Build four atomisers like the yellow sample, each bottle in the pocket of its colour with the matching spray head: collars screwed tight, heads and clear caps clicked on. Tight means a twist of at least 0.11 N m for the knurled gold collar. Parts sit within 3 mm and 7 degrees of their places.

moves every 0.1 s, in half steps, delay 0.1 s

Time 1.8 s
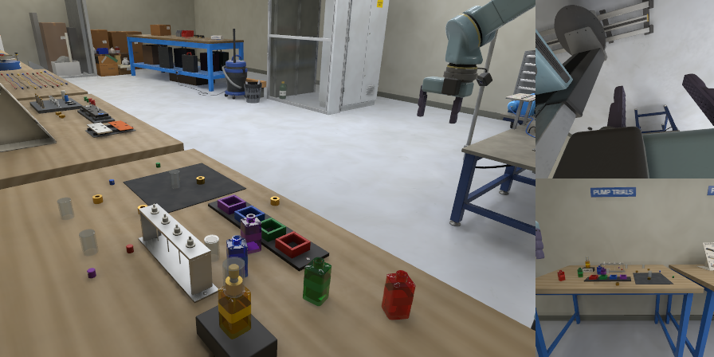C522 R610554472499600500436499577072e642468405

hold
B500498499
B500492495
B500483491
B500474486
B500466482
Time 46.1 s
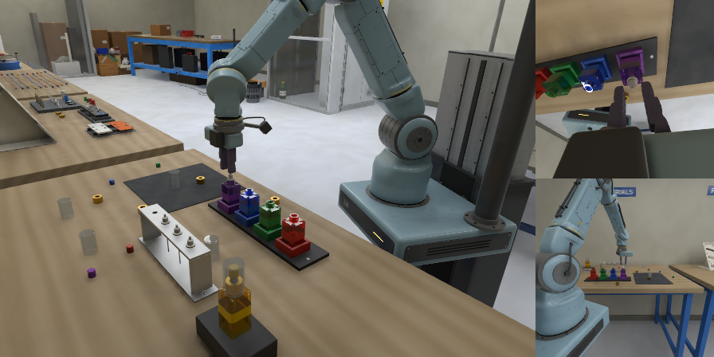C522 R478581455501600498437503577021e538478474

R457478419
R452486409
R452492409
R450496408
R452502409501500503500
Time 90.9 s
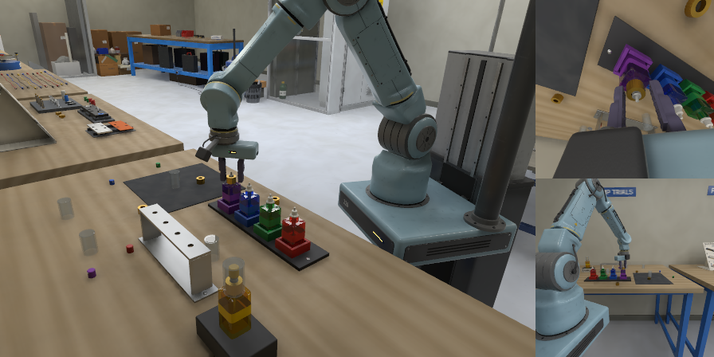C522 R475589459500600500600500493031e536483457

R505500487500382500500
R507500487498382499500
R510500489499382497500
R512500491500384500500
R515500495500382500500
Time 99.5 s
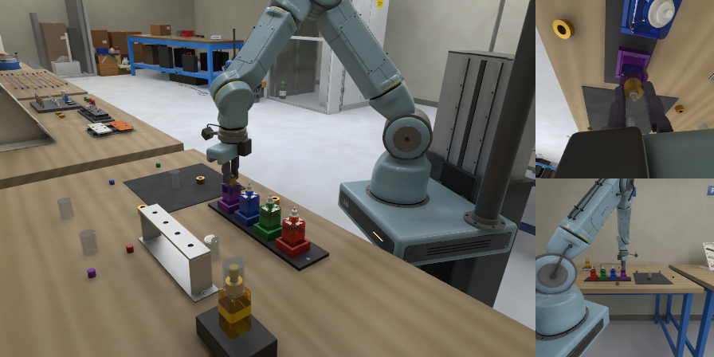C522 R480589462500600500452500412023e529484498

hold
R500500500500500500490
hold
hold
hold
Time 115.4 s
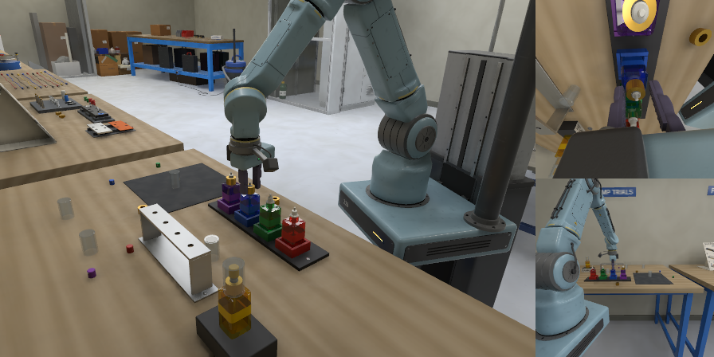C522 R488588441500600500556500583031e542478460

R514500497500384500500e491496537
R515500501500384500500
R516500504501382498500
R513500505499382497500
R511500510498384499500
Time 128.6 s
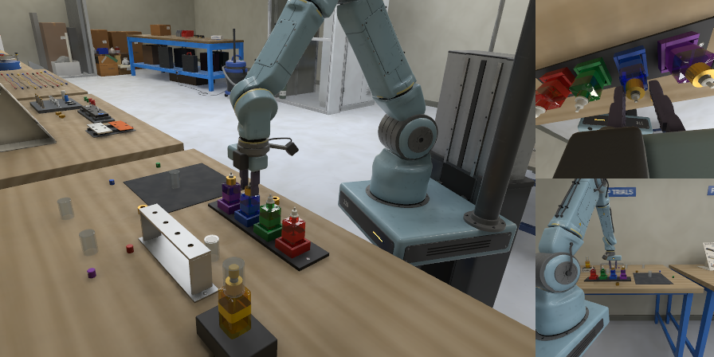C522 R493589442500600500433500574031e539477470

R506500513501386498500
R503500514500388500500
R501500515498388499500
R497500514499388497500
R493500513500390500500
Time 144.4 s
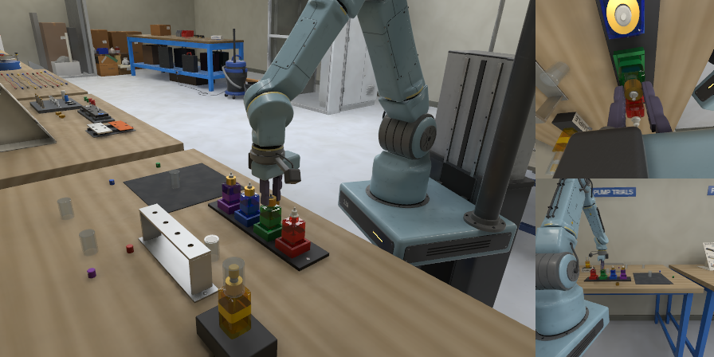C522 R500588428500600500580500560022e549477454

R498502512500618500500
R500502513500618500500
R503502510500600500500
R504500508502576501510
R502500505502546501509
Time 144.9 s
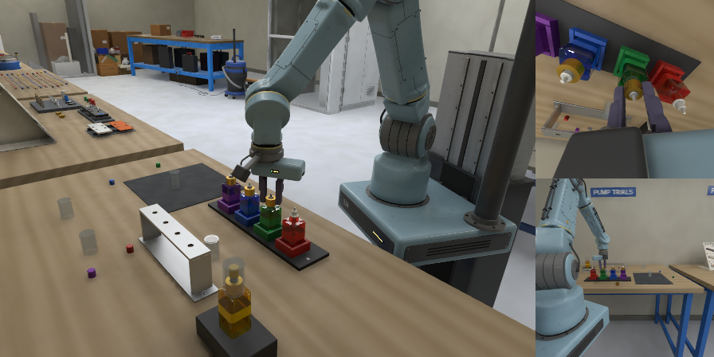C522 R500588431500600500593500462022e553477446

R501502503500516500500
R500500500
hold
R497500497500472500500
R491500495500432500500
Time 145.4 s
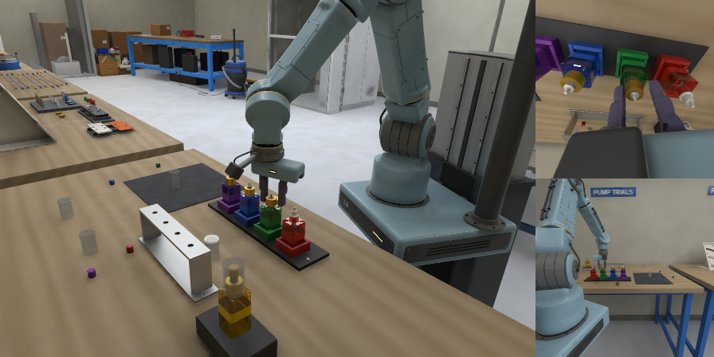C522 R500588431500600500588500452031e555478445

R493500491500404500500
R498500487501390498500
R501500485501384498500e478496532
R503500486498382499500e480496533
R508500490498382499500e486496527
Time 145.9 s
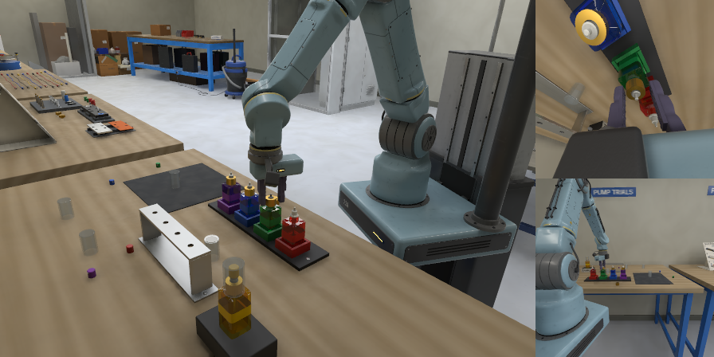C522 R499588428500600500589500546031e550477451

R512500490500384500500e489498524
R513500492500384500500e489496526
R514498497500384500500
R513500500500382500500
R514500503501382498500
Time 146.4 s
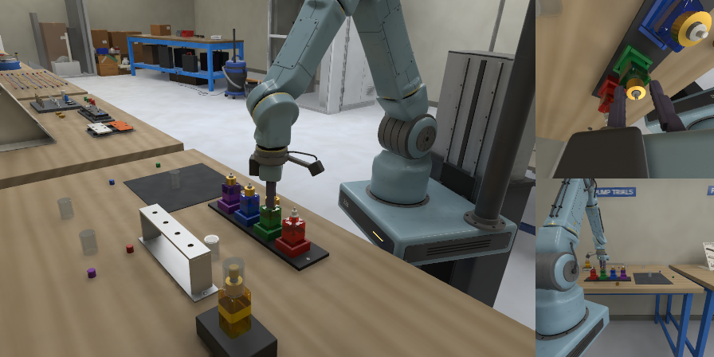C522 R502588426500600500499500600031e546476458

R515500505501382498500
R512500508500382500500
R509500512500382500500
R508500513500382500500
R503500514500386500500
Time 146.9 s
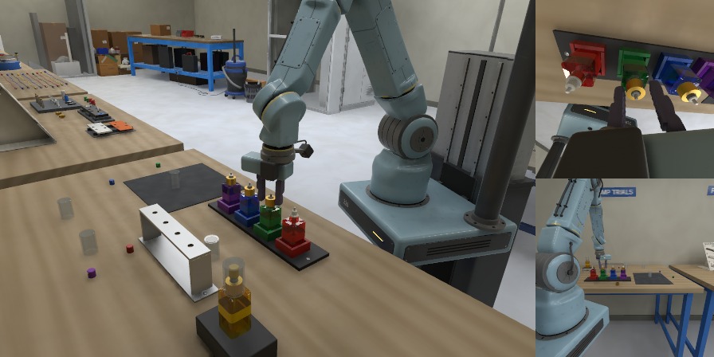C522 R506588428500600500409500542031e543476466

R502500513500386500500
R497500514501390498500
R495500513501388498500
R492500512498390499500
R490502509500388500500
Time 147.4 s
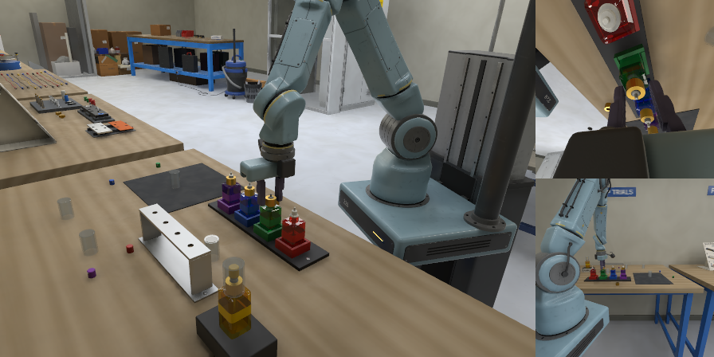C522 R505588432500600500420500440031e539477475

R489500507500398500500
R489500500501418498500e475516529
R492500499501446498484e480514520
R497500497500476500500e490506509
R499500497
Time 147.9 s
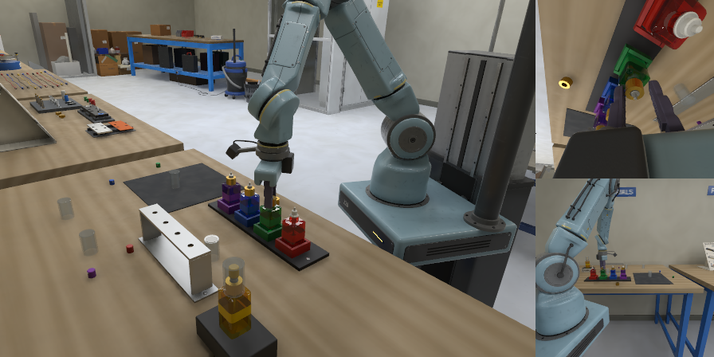C522 R503588433500600500482500402027e533480483

hold
hold
hold
R500500500500500500490
hold
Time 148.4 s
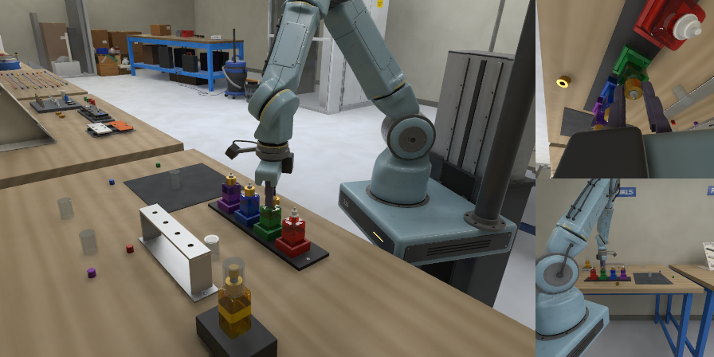C522 R503588433500600500483500402022e532481483

hold
hold
hold
R504500499500540500500
R508502496500580500500
R508502494500600500500
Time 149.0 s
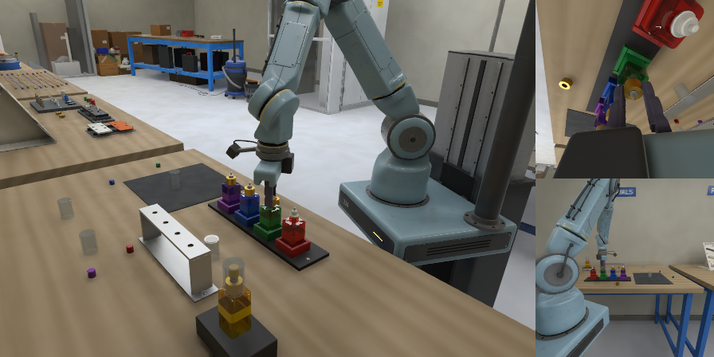C522 R503588432500600500471500404022e533480482

R509502493500608500500
R507502492499610502500
R506502489499612502500
R504500489500612500500
R500500487500612500500
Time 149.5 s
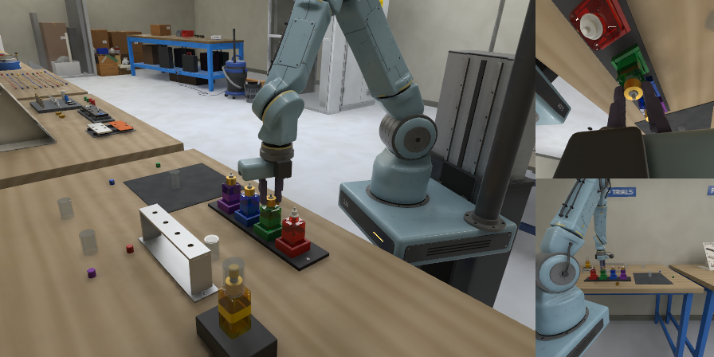C522 R505588431500600500404500474022e539477474

R498502489500614500500
R495500490500616500500
R493500491502618501500
R492502493502618501500
R491500495499616502500
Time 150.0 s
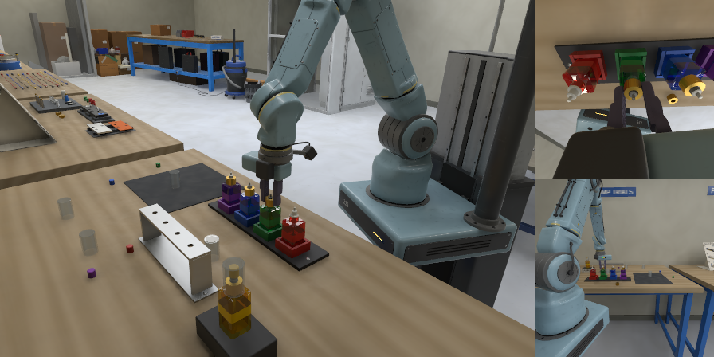C522 R504588428500600500433500574022e543476465

R490500499499616502500
R489502500502616501500
R489502502503618499500
R490500505500618500500
R491500507500616500500
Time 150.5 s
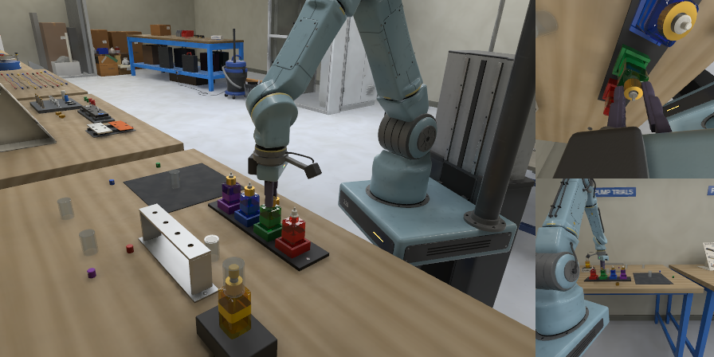C522 R501588427500600500537500593022e547476456

R493500508502616501500
R494500511502618501500
R498500512500616500500
R502502513500616500500
R503502510500600500500
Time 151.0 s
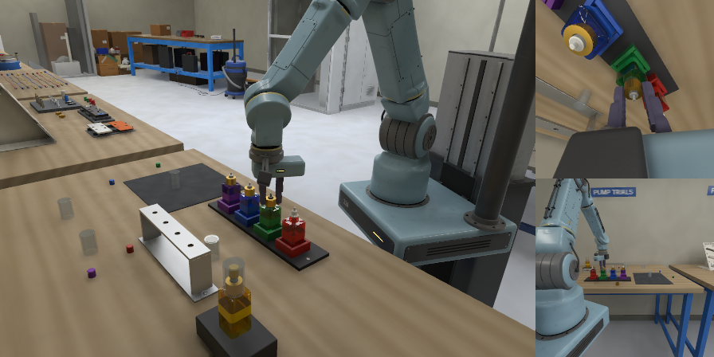C522 R499588429500600500600500508022e551477449

R504500508501576498510
R502500505501546498509
hold
R502500501500502500500
R500500500
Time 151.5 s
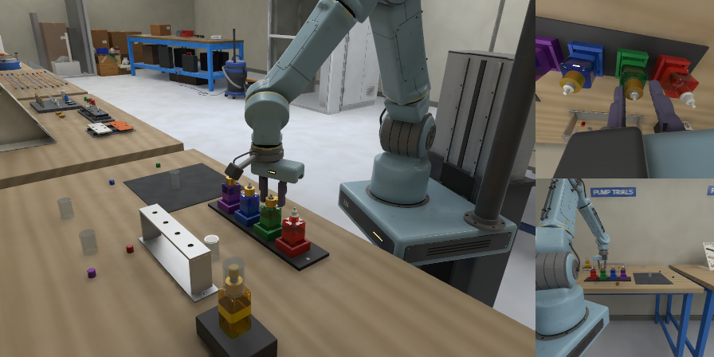C522 R500588431500600500587500450031e554478445

R497500497500472500500
R491500495500432500500
R493500491500404500500
R496500488500390500500
R501500485500384500500
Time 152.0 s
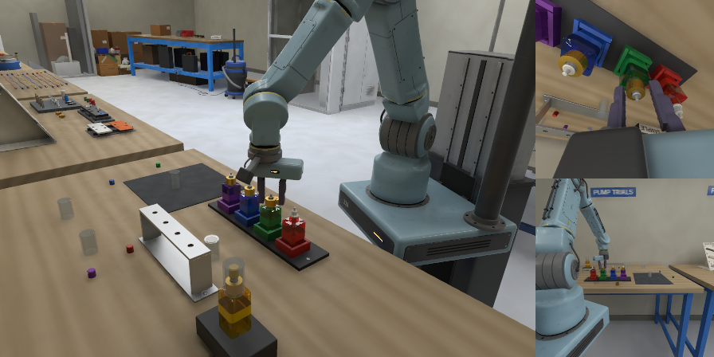C522 R499589430500600500600500491031e552478448

R505500487500384500500
R508500488500382500500
R512500490501382498500
R513500492501384498500e484498533
R514500497500384500500
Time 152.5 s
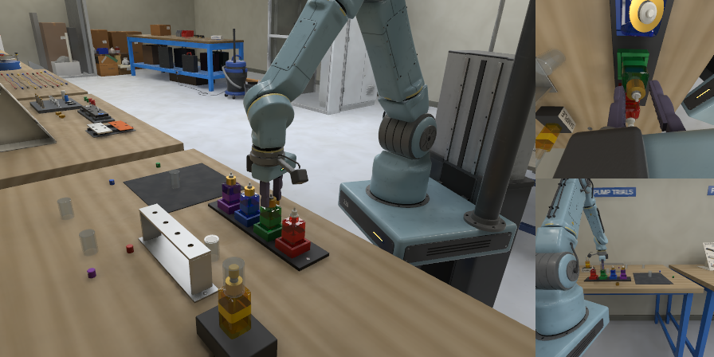C522 R500589427500600500551500586031e548477454

R513498500498382499500
R515498501501382498500
R513500505501384498500
R512502508500384500500
R510502512500384500500
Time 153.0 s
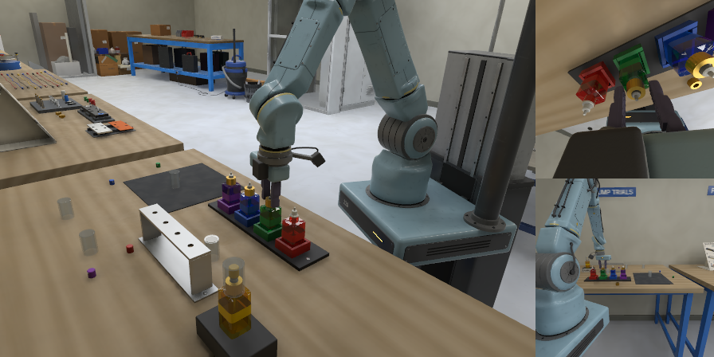C522 R504588426500600500445500584031e544476463

R508500513500384500500
R503500514500384500500
R501500515501386498500
R499500515501388498500
R495500513498388499500
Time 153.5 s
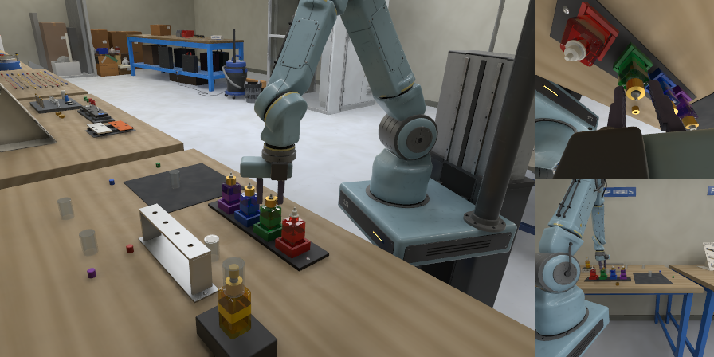C522 R506589430500600500401500489031e540476472

R492500512498388499500
R488500509501388498500
R488500504500398500500
R489500500500420500500
R494500500500446500484
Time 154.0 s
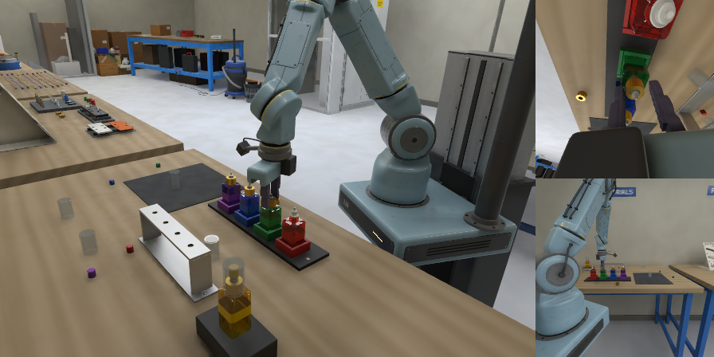C522 R504589433500600500459500409031e534479481

R496500499500474500500
R498500499
hold
hold
hold
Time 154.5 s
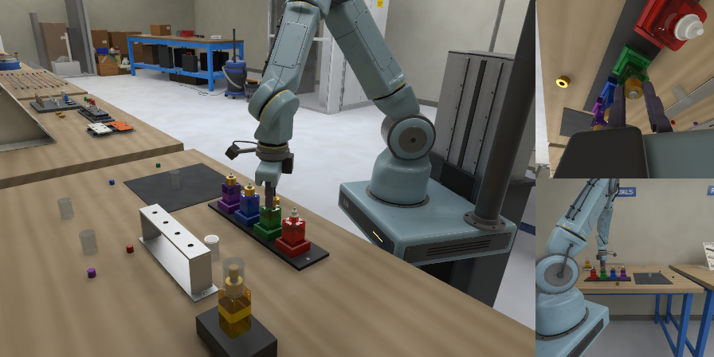C522 R503588433500600500483500401023e533480483

hold
R500500500500500500490
hold
hold
hold
hold
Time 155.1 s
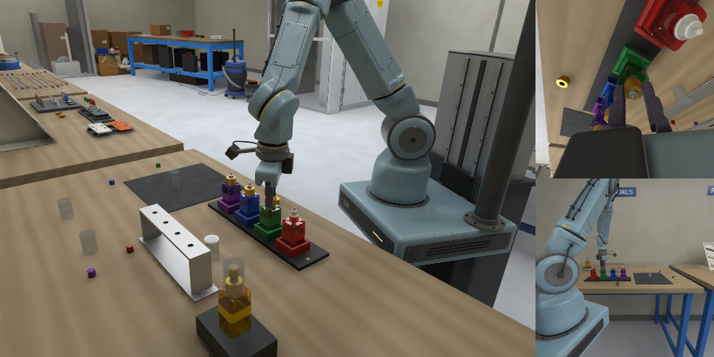C522 R503588433500600500483500401022e533480483

R504500499500540500500
R508502496500580500500
R511502493500602500500
R509502493500608500500
R507502492500610500500
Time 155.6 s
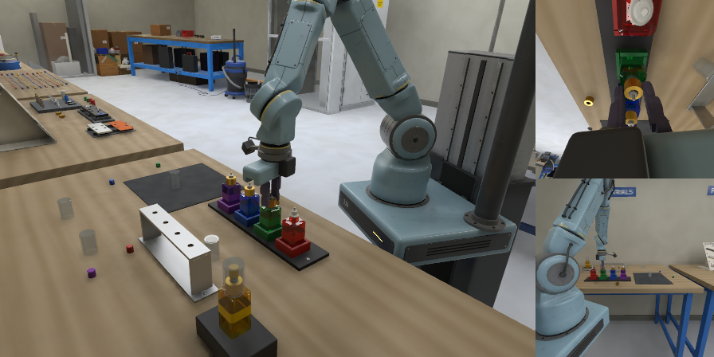C522 R504588432500600500430500429022e536478478

R506502489500612500500
R504502489499612502500
R502502488499612502500
R498502489500612500500
R495502490500616500500
